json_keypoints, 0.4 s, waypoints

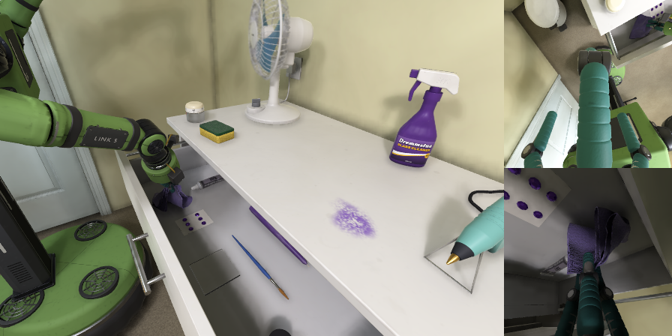R 386 -351 86, 25 38 -89, -96 20 -18, 6. L 451 -30 561, 0 0 -100, 0 -100 0, 102. Camera 240 -963 515, 49 70 -52, 83 -56 3
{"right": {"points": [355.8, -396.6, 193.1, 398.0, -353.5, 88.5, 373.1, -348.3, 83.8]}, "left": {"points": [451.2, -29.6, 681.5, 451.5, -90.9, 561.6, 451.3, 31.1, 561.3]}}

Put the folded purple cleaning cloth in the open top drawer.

{"right": {"points": [374.0, -426.4, 162.3, 413.8, -375.8, 60.3, 389.7, -374.1, 54.8]}, "left": {"points": [451.5, -30.1, 681.3, 451.7, -91.3, 561.4, 451.5, 30.7, 561.2]}}
